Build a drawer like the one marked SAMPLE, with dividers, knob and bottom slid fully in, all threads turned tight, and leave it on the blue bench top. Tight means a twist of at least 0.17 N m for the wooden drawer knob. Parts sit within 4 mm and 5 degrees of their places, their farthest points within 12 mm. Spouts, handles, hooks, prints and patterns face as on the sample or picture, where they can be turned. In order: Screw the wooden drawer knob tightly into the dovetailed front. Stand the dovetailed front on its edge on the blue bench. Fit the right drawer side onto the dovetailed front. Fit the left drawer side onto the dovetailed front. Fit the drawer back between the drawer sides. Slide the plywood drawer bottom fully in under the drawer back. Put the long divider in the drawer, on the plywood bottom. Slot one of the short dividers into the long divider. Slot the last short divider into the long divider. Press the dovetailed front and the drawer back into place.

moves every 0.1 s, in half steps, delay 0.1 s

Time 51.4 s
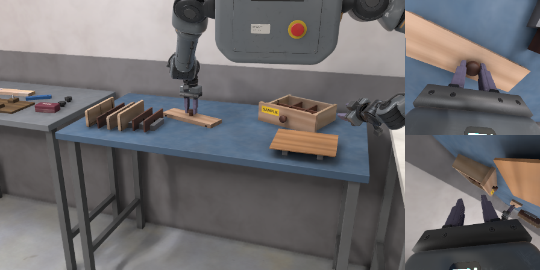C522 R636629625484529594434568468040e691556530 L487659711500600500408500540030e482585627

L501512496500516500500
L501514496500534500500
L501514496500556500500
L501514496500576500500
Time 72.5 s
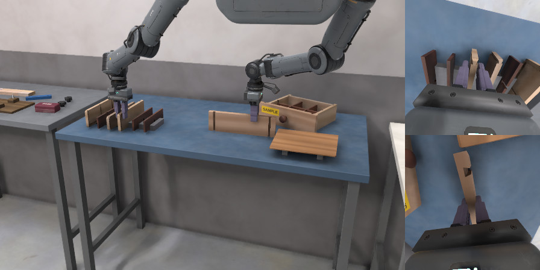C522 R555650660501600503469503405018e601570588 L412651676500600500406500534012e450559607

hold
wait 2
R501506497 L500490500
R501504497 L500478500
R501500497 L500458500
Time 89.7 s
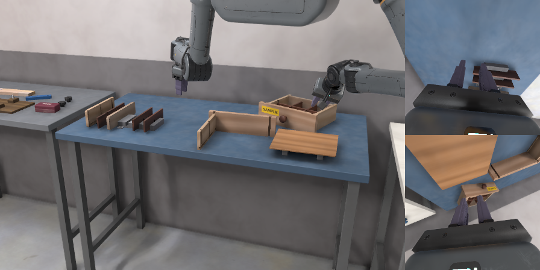C522 R605616606492568573409465521024e637565478 L472629701492598518448511416033e494579605

R509484461519518525500 L418474506496534506500
R507482462519518527500 L416472502496536506500
R507484464517518528500 L415470502496536506500
R507486462517516528500 L413470499494534506500
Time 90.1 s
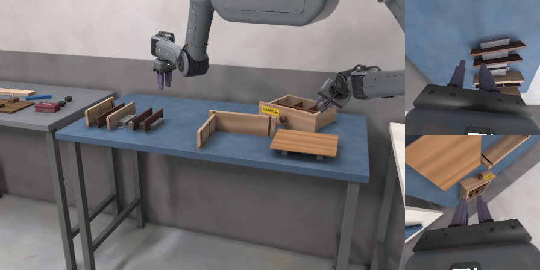C522 R607612597490554583422444527024e637556467 L453623702493598517426507433033e489576614

R507484462518516530500 L413468497496534506500
R506484460518514530500 L415468496495534504500
R508486460518512530500 L413468492493534504500
R509486461518512530500 L412464493493536504500
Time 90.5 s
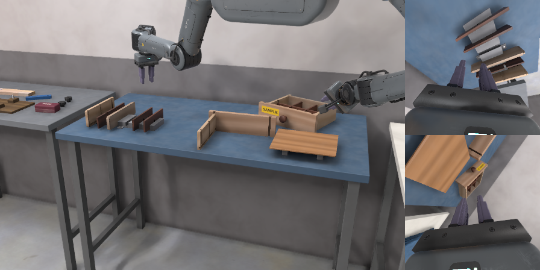C522 R608609588489540591440424526024e638548459 L434616701494599515411502455033e481570623

R507486462518512530500 L413462490493536504500
R504486461519510532500 L412460488492534502500
R508488460519508532500 L412462487492534502500e425444528
R508488460517506532500 L411460485492534502500e420438519
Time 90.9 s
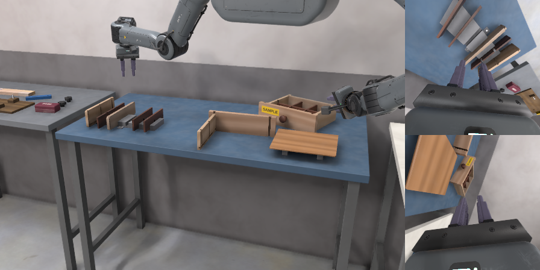C522 R610605579489524596463409519024e637542454 L414608699496599511402498481033e466560630

R508488460517506532500 L410458481492534501500
R507488462519506532500 L410458481491534499500
R505490465516504531500 L410456481493534498500
R505490469514502525500 L412454480494534500500
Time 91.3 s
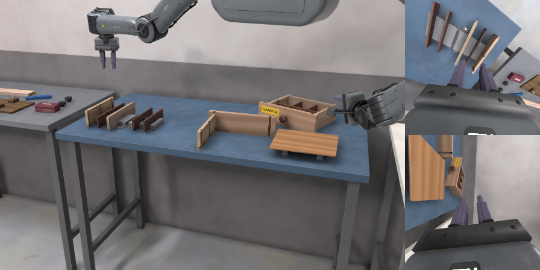C522 R611603570489508599487401507024e635538451 L393599695498600506400498509033e447542631

R505492477510502518500 L422460479494532500500
R504496486506502513500 L433466482493526498500
L452474488496518499500
L472486492496512501500
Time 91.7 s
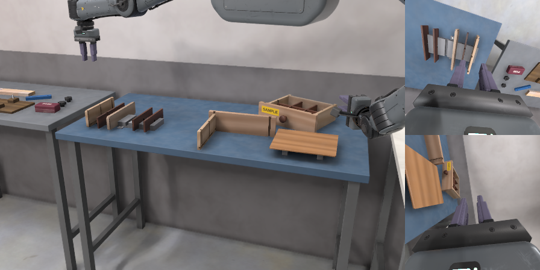C522 R612601566490500599500400500024e633537450 L377590690500600501405500530033e436522631

L488498495
hold
L500500500
hold
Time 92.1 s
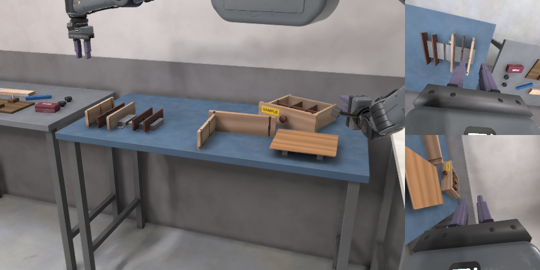C522 R612601566490500599500400500024e633537450 L374589690500600500406500534033e435520632

hold
hold
R500502500 L500502500
R500510500e507510502 L500510500e500508500
R500520500e507522502 L500520500e500518500
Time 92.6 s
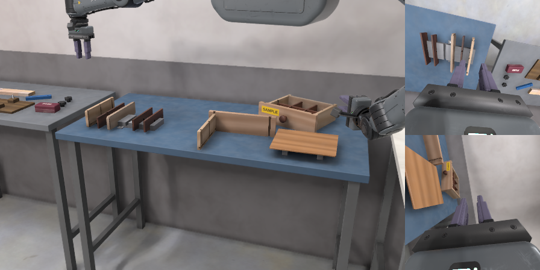C522 R612602566490500599500400500024e634538450 L374590690500600500406500534033e435521632

R502528499e503530501 L500530500e500530500
R500536500e498538501 L500538500e500536500
R500546500e496546501 L500546500e500542500
R500554500e497550503 L500552500e500546500
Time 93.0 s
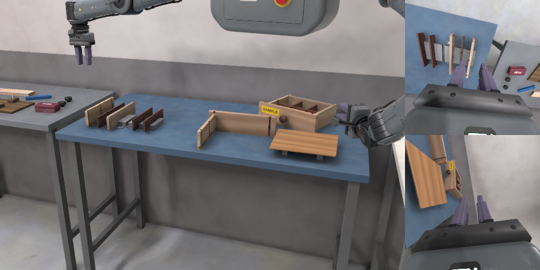C522 R612611566490500600500400500024e634547450 L374598690500600500406500534033e435529632

R500548500e499546503 L500548500e500544500
R500540500e500540500 L500542500e500542500
R500538500e500540500 L500538500e500540500
R500540500e500540500 L500540500e500540500
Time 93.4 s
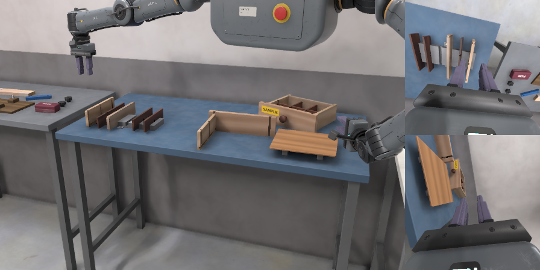C522 R612621566490500600500400500024e633557450 L374609690500600500406500534033e435539632

R500542500e500542500 L500542500e500540500
R500542500e500542500 L500542500e500542500
R500542500e500542500 L500542500e500542500
R500538500e502540499 L500538500e500540500
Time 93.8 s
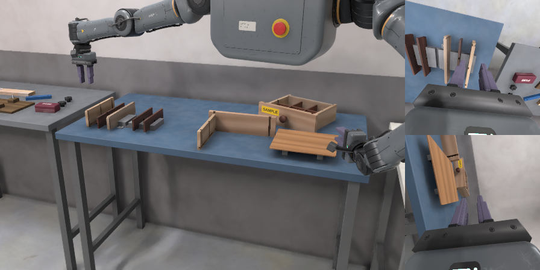C522 R612631566490500600500400500024e633566450 L374618690500600500406500534033e435548632

R500538500e502540499 L500538500e500542500
R499544498e500544500 L500542500e500542500
R500544500e500544500 L500544500e500544500
R500542500e500544500 L500544500e500544500
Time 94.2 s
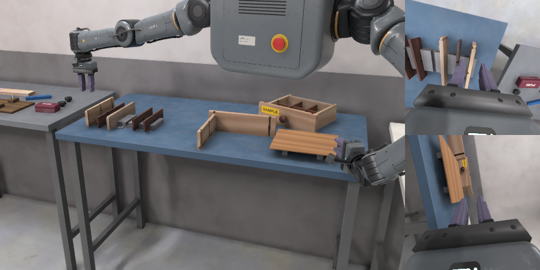C522 R612640566490500600500400500024e633576450 L374627690500600500406500534033e435558632

R500544500e500544500 L500544500e500544500
R500544500e501544502 L500544500e500544500
R500540500e500542500 L500542500e500542500
R500538500e500540500 L500540500e500542500
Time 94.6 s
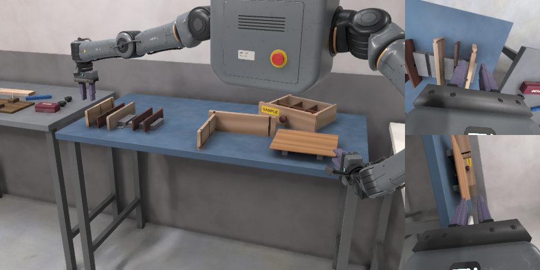C522 R612650566490500600500400500024e633585450 L374637690500600500406500534033e435567632

R500536500e502538499 L500534500e500540500
R500528500e504532499 L500526500e498536501
R500516500e504520499 L498516501e498522501
R500506500
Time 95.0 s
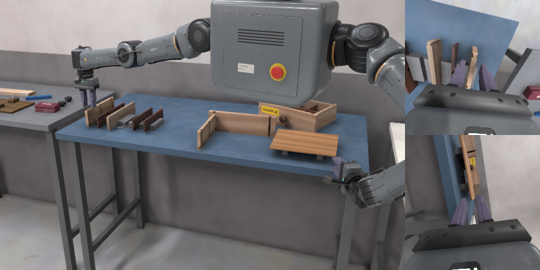C522 R612656566490500599500400500024e634592450 L374643690500600500406500534033e435575632

L500502500
hold
hold
hold
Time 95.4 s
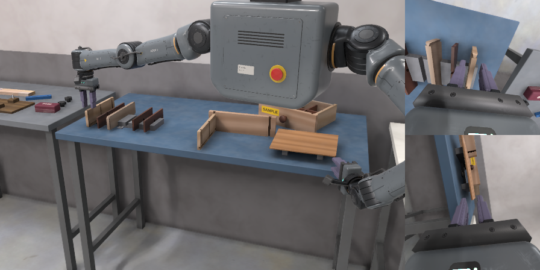C522 R612656566490500599500400500024e634592450 L374643690500600500406500534033e435575632

L500508500
L500516500
L500528500
L500534500
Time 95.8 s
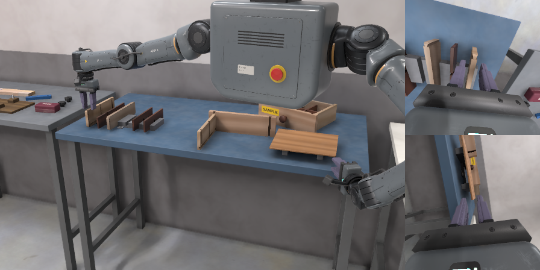C522 R612656566490500599500400500024e634592450 L374647690500600500406500534033e436576632

L501530502
L501520502
hold
L498502501
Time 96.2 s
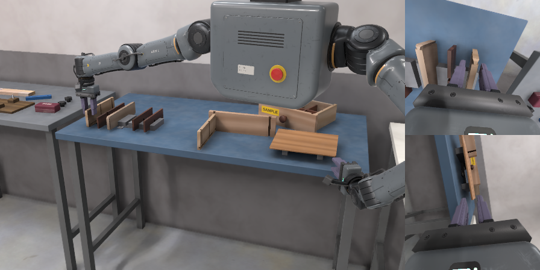C522 R612656566490500600500400500024e634592450 L374652690500600500406500534033e436577632

L498500501500500500467
L500500500
hold
hold
hold
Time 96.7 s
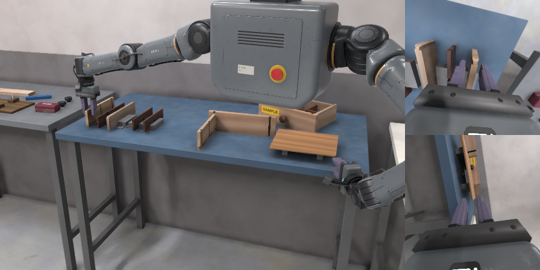C522 R612656566490500599500400500024e634592450 L374652690500600500406500534033e436576632

hold
hold
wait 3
R500498500 L500498500
R500488500e498490501 L500488500e500488500
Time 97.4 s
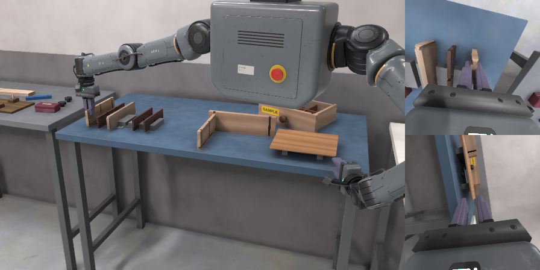C522 R612656566490500600500400500024e634592450 L374652690500600500406500534011e436576632

R500476500e498476501 L500474500e500474500
R500466500e501466502 L498462501e500464500
R500456500e502458499 L500454500e499460498
R500448500e504454499 L500448500e497456499
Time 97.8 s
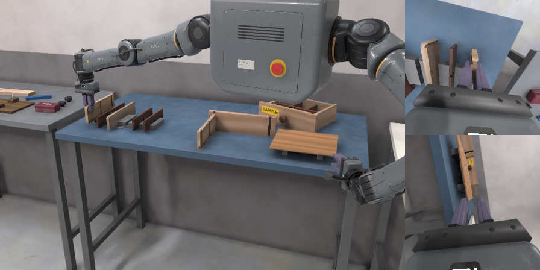C522 R612649566490500600500400500024e634584450 L374645690500600500406500534011e436569632

R498454501e502458499 L500454500e497458499
R500464500e498464501 L500464500501500497500e500462500
R500464500e498464501 L500466500e500464500
R500464500e501464502 L500466500e500464500
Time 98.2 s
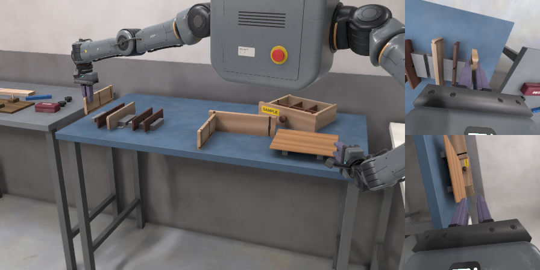C522 R612640566490500600500400500024e635575450 L374635690501600500406501534011e436560632

R500462500e501464502 L500462500e500462500
R500460500e500462500 L501460502e500462500
R500464500e498464501 L500462500e500464500
R500464500e498464501 L500462500e500462500
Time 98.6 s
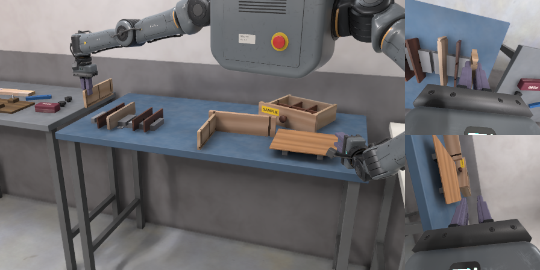C522 R612631566490500600500400500024e635567450 L374626690501600500406501534011e436552632

R500462500e498464501 L500462500e500462500
R500462500e500464500 L500462500e500462500
R500464500e501466502 L500466500e500464500
R500466500e499466503 L500466500e500464500
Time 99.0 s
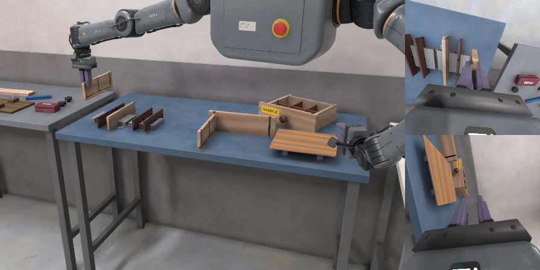C522 R612622566490500600500400500024e635558450 L374618690501600500406501534011e436543632

R500470500e497468503 L501468502e502464499
R500478500e495474504 L498476501e503468501
R500488500e497488503 L500488500e502482499
R500498500e498498501 Le500496500
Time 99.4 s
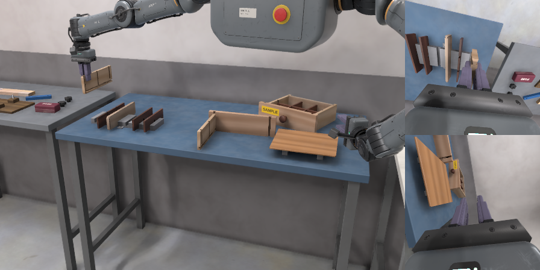C522 R612617566490500599500400500024e634553450 L374612690501600500406501534011e436537632

hold
hold
hold
L506500504500504500500
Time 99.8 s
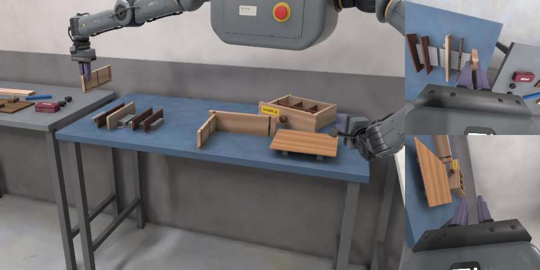C522 R612617566490500599500400500024e634553450 L374612690501600500406501534011e436537632

L514502510500510500500
L527504519500518500500
L540506525502524499500
L552508531502530499500
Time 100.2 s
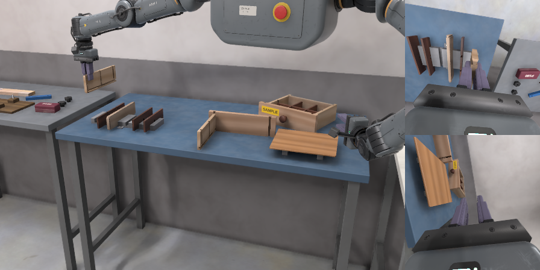C522 R612617566490500600500400500024e634553450 L379613693500600500410500544011e438540633

L558508536500536500500
L560508535500536500500
L559508533502536499500
L559510532502536499500
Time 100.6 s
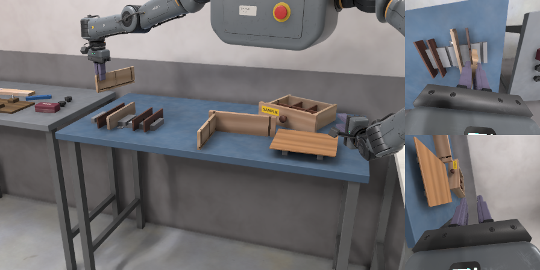C522 R612617566490500600500400500024e634553450 L392615700500600500425500566011e443545636

L560508531499536498500
L560506531499538498500
L562508528502538499500
L563510526502536499500
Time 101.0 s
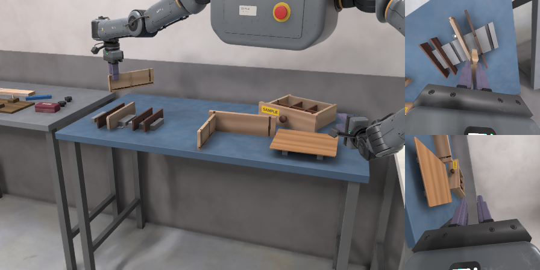C522 R612617566490500600500400500024e634553450 L405617707500600500447500585011e448549640

L562510524499536498500
L562506524500536500500
L564506523500536500500e535528512
L567510518499536498500e544536511
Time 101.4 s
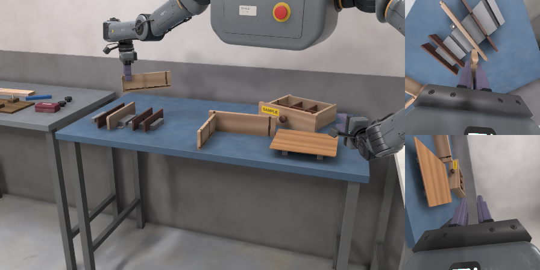C522 R612617566490500600500400500024e634553450 L419618713499600500473499596011e455554643

L568510516499536498500e547536510
L566508516500536500500e551536509
L568506514502536499500e555536507
L568508509502536499500e557534507
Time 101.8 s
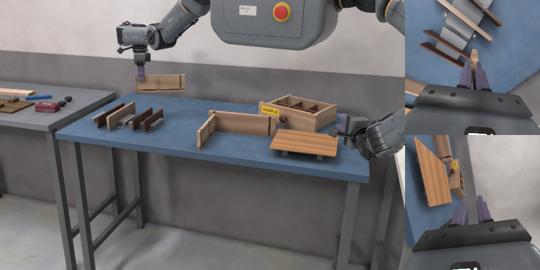C522 R612617566490500600500400500024e634553450 L435621716500600500502500600011e467562645

L570508509500536500500e559532506
L571508506498538501500e564530504
L573508504500538500500e565530500
L573508499500536500500e566530496
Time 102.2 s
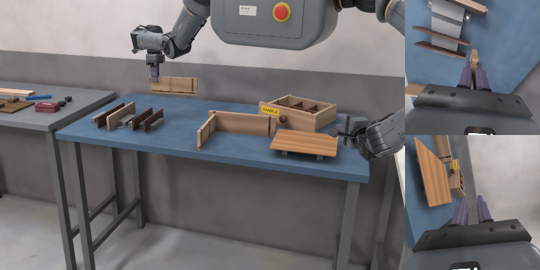C522 R612617566490500600500400500024e634553450 L450622718500600501531499595011e481570645

L573508498500536500500e567530493
L576508494499536498500e568528489
L577506492499536498500e566526483
L578506487500536500500e565526479
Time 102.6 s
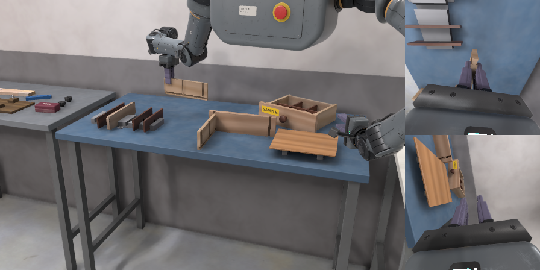C522 R612617566490500600500400500024e634553450 L467624717500600501556499583011e496576642

L579508483498536501500e563526473
L581508478498536501500e560528466
L584506475500538500500e559528460
L585506470500538500500e554528453
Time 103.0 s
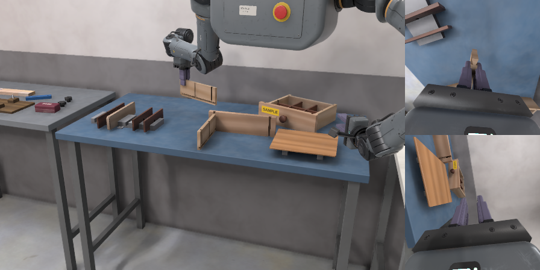C522 R612617566490500600500400500024e634553450 L485625713500600501577500564011e510582635

L586506466500536500500e549526449
L588506461500536500500e547524445
L591506456500536500500e544522442
L591506450497534499500e544518442
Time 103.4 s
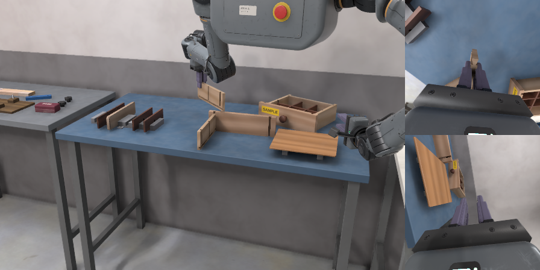C522 R612617566490500600500400500024e634553450 L505627704499600501592500539011e520588622

L588504446497534499500e542514440
L587504443500532500500e529516434
L585504439500530500500e515516428
L584504435500530500500e504516429
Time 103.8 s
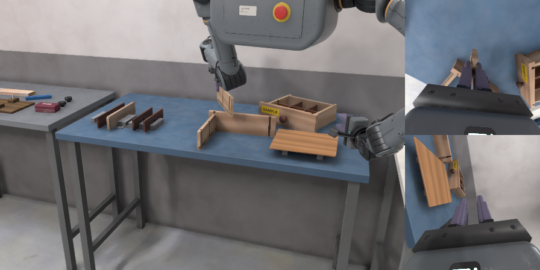C522 R612617566490500600500400500024e634553450 L525628692499600501599500514011e527591607

L583502433500528500500e497514432
L580502430497524499500e487514435
L577502427497524499500e485510442
L575502425500524500500e481508447
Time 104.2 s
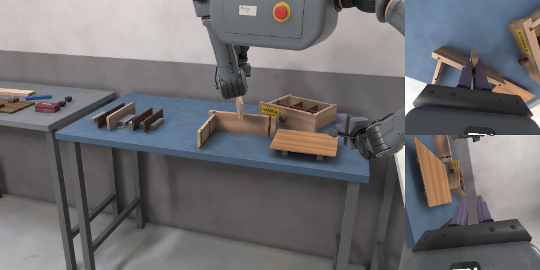C522 R612617566490500600500400500024e634553450 L543628676500600501600500493011e524595592

L575502425500522500500e475506454
L572502424497520499500e481504460
L566502426497518499500
L557504435500516500500e484502476
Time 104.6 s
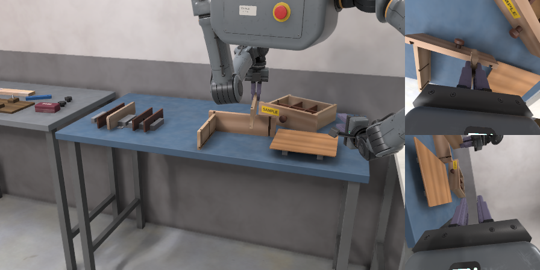C522 R612617566490500599500400500024e634553450 L560628659500600501597500477011e519596582

L543504450500512500500e479502488
L524506469
L512506486500504500500
L507504496
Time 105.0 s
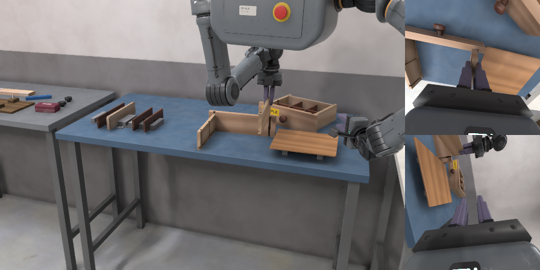C522 R612617566490500599500400500024e634553450 L568630649500600501595501469011e516596580

L502500499498500501500
hold
hold
hold
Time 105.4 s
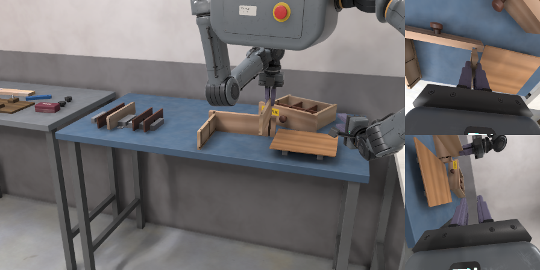C522 R612617566490500600500400500024e634553450 L568630649500600501595501469011e516596580

hold
L500502500
L501504502
L501508502499500498500
L501512502
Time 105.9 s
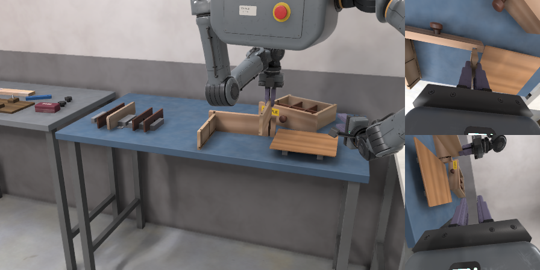C522 R612617566490500600500400500024e634553450 L569631649500600501595500469011e516596580

L500524500
R500500500 L500540500
L499564498
L498590492
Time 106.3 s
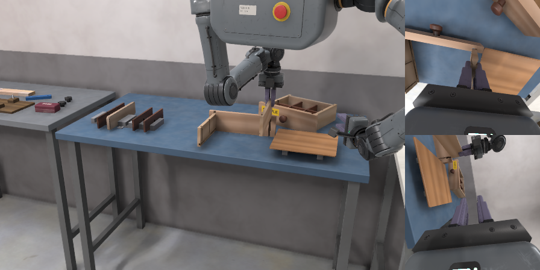C522 R612617566490500600500400500024e634553450 L569631651501600503595500469011e514596581

L501502496498500501500
hold
hold
L501500502
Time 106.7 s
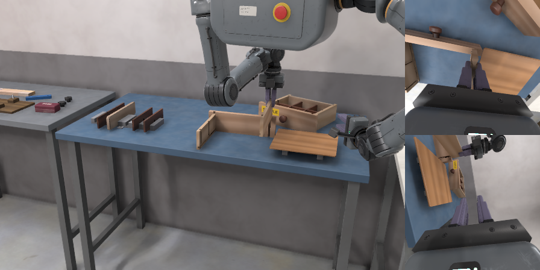C522 R612617566490500600500400500024e634553450 L569631650501600503595500468011e515596581

hold
L500498500
L499492498
L496486495498500501500
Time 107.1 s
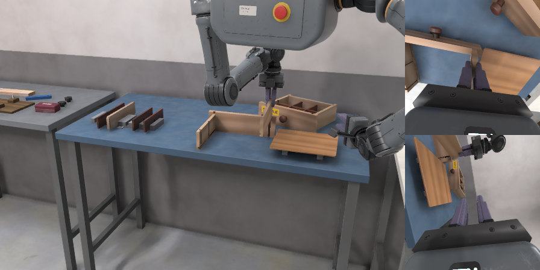C522 R612617566490500599500400500024e634553450 L569630650501600503595500469011e515596581

L498486492
L498490494496500501500
L499500496
L500506500
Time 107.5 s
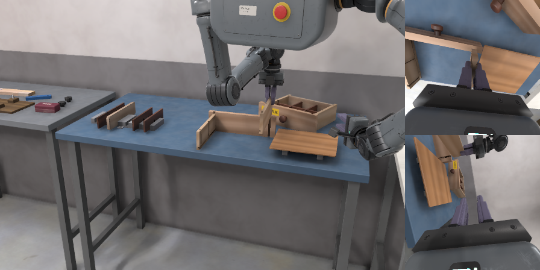C522 R612617566490500600500400500024e634553450 L569629649501600501595500469011e517596580

hold
hold
L500500500
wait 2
L499502496
L498506492501502502500
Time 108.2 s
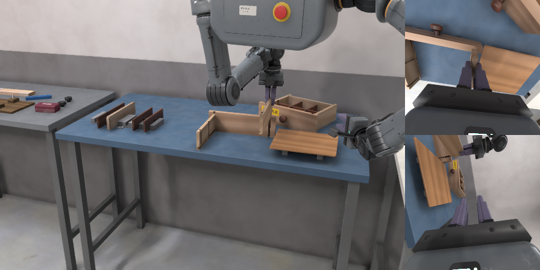C522 R612617566490500600500400500024e634553450 L569629649500600501595500469011e516596580

L496512495
L497518499
L500526500
L501540497
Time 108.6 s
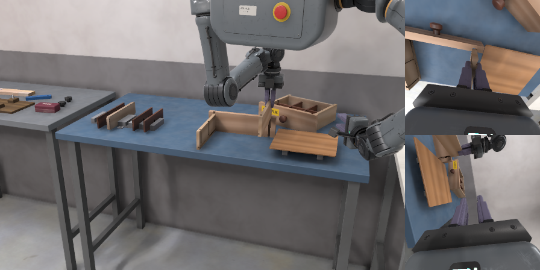C522 R612617566490500599500400500024e634553450 L568631648500600502595501468011e514596580

L499564496
L498590494
L503500495498500501500
L501500497
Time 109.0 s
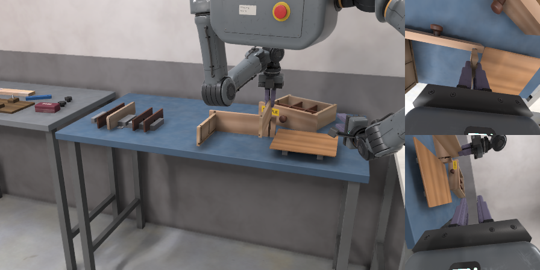C522 R612617566490500600500400500024e634553450 L568631649500600504595501468011e514596580

L503502503
hold
hold
L497494497
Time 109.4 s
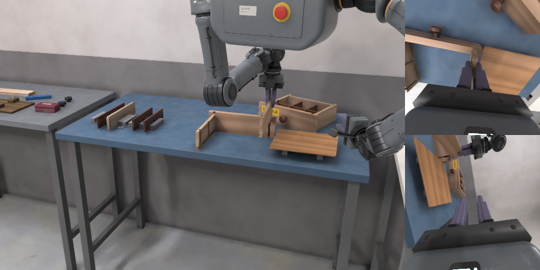C522 R612617566490500599500400500024e634553450 L569631649501600503595500468011e514596580

L497486497498500501500
L498484494496500501500
L498488494496500501500
L497498499
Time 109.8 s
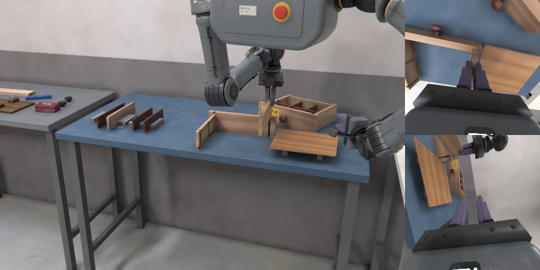C522 R612617566490500600500400500024e634553450 L568629648500600502595500468011e516596579

L498506501
hold
hold
hold
